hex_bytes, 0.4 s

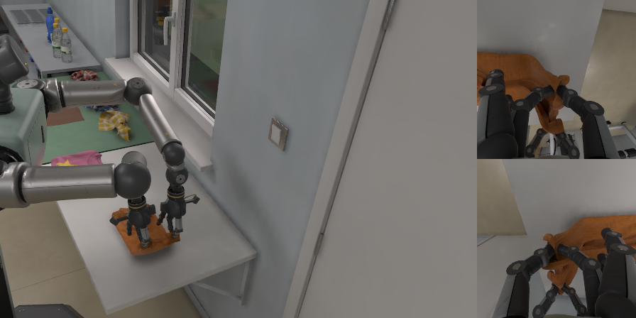R -188 1165 1178, 15 99 -9, -50 15 85, 1, tips 0 -11 144, 23 77 145, 0 8 145, -23 78 145. L -90 1164 1234, 1 99 -17, 50 -15 -85, 1, tips 0 9 145, 23 -87 141, 0 -10 146, -23 -83 143. Base. Camera 2049, 7 55 83, 99 -12 0

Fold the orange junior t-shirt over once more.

7DF9446CE89980F7F0FFF8008008008008008008008008008008008007F56B36CE77880C80CFFF800800800800800800800800800800800800800800800
